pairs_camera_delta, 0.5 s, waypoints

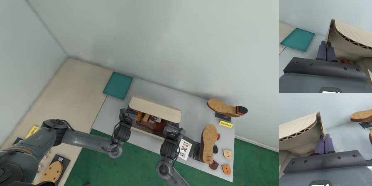R 222 150 740, 39 -62 68, 90 42 -13, 7. L -44 66 779, 21 -68 71, 98 16 -13, 7. Base. Head 20 66. Camera 1791, 0 -41 -91

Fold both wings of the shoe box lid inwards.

R: position x=-12 y=+57 z=+29 rotation rx=+19.2 ry=+6.0 rz=-3.3 grip=-7 | L: position x=-14 y=+56 z=+30 rotation rx=+19.6 ry=+6.0 rz=-2.6 grip=-7 | base forward=+0 left=+0 turn_left=+0.0
